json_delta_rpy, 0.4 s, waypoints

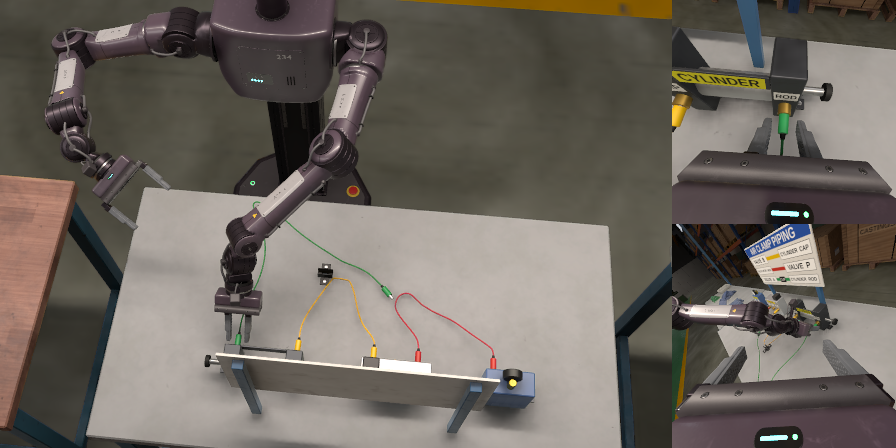R 507 -248 323, 45 81 -39, 73 -58 -36, 110. L 719 -37 63, 68 0 -73, 0 -100 0, 34. Base. Camera 1311 288 1954, -44 -5 -90, -10 99 -1

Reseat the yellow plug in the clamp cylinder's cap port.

{"right": {"position": {"x": 0.2, "y": 0.1, "z": 0.0}, "rotation": {"roll": 0.0, "pitch": -0.1, "yaw": 0.0}}, "left": {"position": {"x": -19.5, "y": 8.1, "z": 32.0}, "rotation": {"roll": -0.1, "pitch": 0.5, "yaw": 0.0}}, "base": {"forward": -0.1, "left": 0.0, "turn_left": 0.0}}
